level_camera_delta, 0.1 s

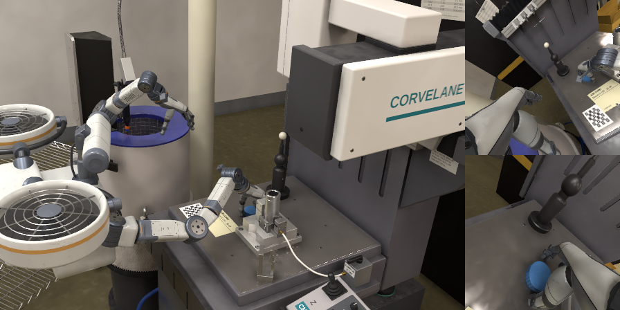R 117 1102 1677, 3 100 2, 84 -4 55, 76, tips 15 1 124, 24 92 125, 6 92 125, -10 40 66, -21 39 59. L -174 816 1768, 0 100 0, -87 0 -49, 96, tips 15 12 123, 21 -106 124, 4 -106 125, -13 -107 122, -28 -104 102. Camera 1118, 2 46 89, 100 -4 0

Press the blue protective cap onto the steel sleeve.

R499500500500500500477t500511500i500488500m500489500r500500500l500500500 L500500500
